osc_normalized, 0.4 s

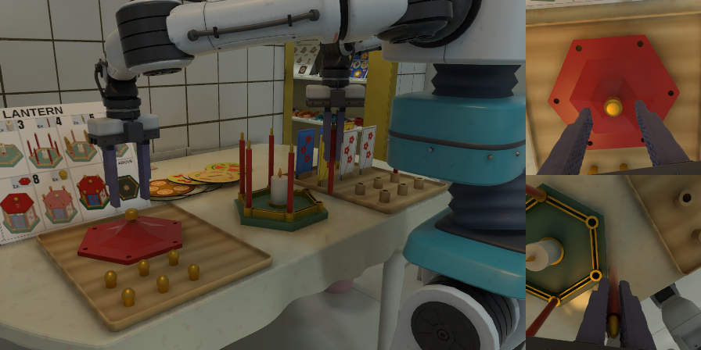R 363 -74 154, -1 -1 -100, -71 -71 1, 13. L 561 353 102, 0 0 -100, 0 -100 0, 56. Base. Camera -203 745 391, 67 -69 -28, -71 -70 1

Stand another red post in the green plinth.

[0.033, 0.197, -0.007, 0.000, 0.000, 0.000, 1.00, 0.000, 0.000, 0.000, 0.000, 0.000, 0.000, 0.13, 0.000, 0.000, 0.000]
